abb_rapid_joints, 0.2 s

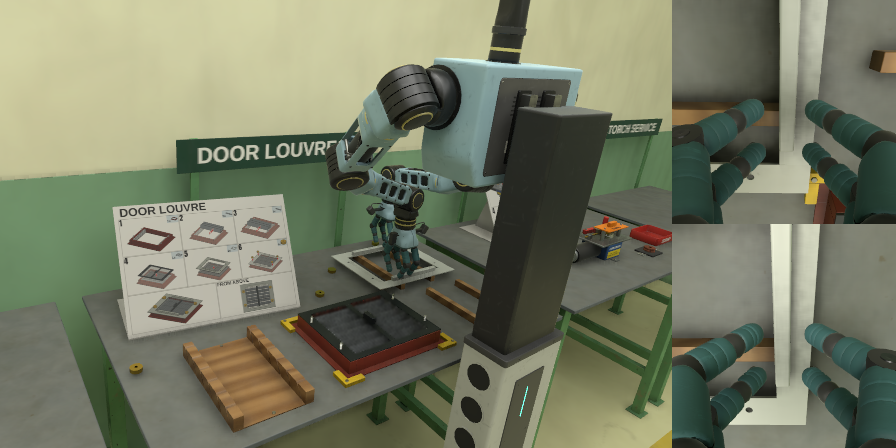R joints 27 -7 5 53 -7 -81 2, 516 -196 53, -1 3 -100, 100 -4 -1, 28, tips 19 -22 131, 19 22 131, -19 22 131, -19 -22 131. L joints 49 -3 -102 69 53 -67 81, 329 -84 53, 0 -3 -100, -100 3 0, 28, tips 19 22 131, 19 -22 131, -19 -22 131, -19 22 132. Torso joints 893. Base. Camera -606 924 685, 73 -59 -35, -60 -79 9
T_ROB_R: MoveAbsJ [27.4,-6.6,4.5,53.2,-6.5,-80.5,2.1], vmax, fine, tool0;
T_ROB_R: g_MoveTo 28.0;
T_ROB_R: Set_thumb [18.9,-21.9,131.1];
T_ROB_R: Set_index [18.6,22.3,131.0];
T_ROB_R: Set_middle [-18.6,21.8,130.6];
T_ROB_R: Set_ring [-18.6,-21.8,131.4];
T_ROB_L: MoveAbsJ [49.2,-2.6,-102.3,69.0,53.3,-67.4,81.2], vmax, fine, tool0;
T_ROB_L: g_MoveTo 27.8;
T_ROB_L: Set_thumb [18.5,22.3,131.4];
T_ROB_L: Set_index [18.6,-21.8,131.4];
T_ROB_L: Set_middle [-18.6,-22.0,131.0];
T_ROB_L: Set_ring [-18.6,22.4,131.6];
Set_torso [893.1];
Set_base [0.0,0.0,0.0];

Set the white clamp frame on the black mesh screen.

T_ROB_R: MoveAbsJ [28.5,-6.3,4.6,48.4,-6.4,-76.6,2.4], vmax, fine, tool0;
T_ROB_R: Set_index [18.6,22.4,131.1];
T_ROB_R: Set_middle [-18.6,21.3,130.7];
T_ROB_R: Set_ring [-18.6,-21.2,130.6];
T_ROB_L: MoveAbsJ [47.5,-3.8,-102.8,65.0,52.8,-65.2,79.6], vmax, fine, tool0;
T_ROB_L: g_MoveTo 27.6;
T_ROB_L: Set_thumb [18.5,22.3,131.3];
T_ROB_L: Set_index [18.6,-21.6,131.3];
T_ROB_L: Set_middle [-18.6,-22.1,130.9];
T_ROB_L: Set_ring [-18.6,22.5,131.5];
Set_base [0.0,0.1,0.0];
